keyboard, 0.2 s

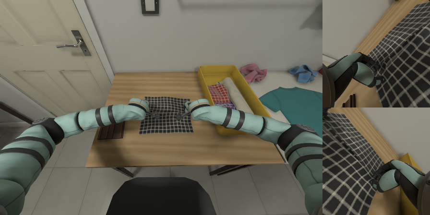R 136 539 352, 0 100 1, 1 -1 100, 3, tips 14 36 100, 17 49 103, 3 55 103. L -78 537 359, 0 100 3, -1 3 -100, 24, tips 13 -24 103, 18 -60 105, 4 -60 105. Base. Head 0 46. Camera 549, 0 81 59, 100 0 0

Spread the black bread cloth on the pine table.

R> a1 f1 z7 thumb 0 -3 1 index 0 1 1 middle 0 0 1 L> z13 thumb 1 3 1 middle 0 -1 1
